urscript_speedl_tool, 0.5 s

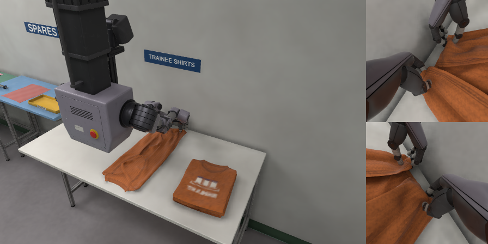R 2 1087 1594, 0 100 -1, -4 1 100, 5, tips 16 42 120, 22 60 123, 5 64 124, -12 63 122, -32 64 109. L -122 1086 1661, -1 100 -1, -84 -1 -54, 4, tips 16 -43 120, 22 -60 124, 5 -63 124, -12 -62 122, -31 -63 109. Base. Camera 1900, 1 53 85, 100 -2 0

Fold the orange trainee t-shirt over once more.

speedl(in_tool([0.001, -0.001, 0.002, 0.00, 0.00, 0.00]), a=5) # right
rq_move(196) # right
set_thumb([-0.002, -0.025, 0.007]) # right
set_index([0.000, 0.012, 0.002]) # right
set_middle([0.000, 0.002, 0.001]) # right
set_ring([0.001, 0.009, 0.000]) # right
set_little([-0.002, 0.007, 0.000]) # right
speedl(in_tool([0.000, 0.000, 0.000, 0.00, 0.00, 0.00]), a=5) # left
rq_move(196) # left
set_thumb([-0.001, 0.024, 0.006]) # left
set_index([0.000, -0.009, 0.002]) # left
set_middle([0.000, -0.005, 0.002]) # left
set_ring([-0.001, -0.011, 0.000]) # left
set_little([-0.001, -0.008, 0.000]) # left
set_base([0.000, 0.000, 0.000])
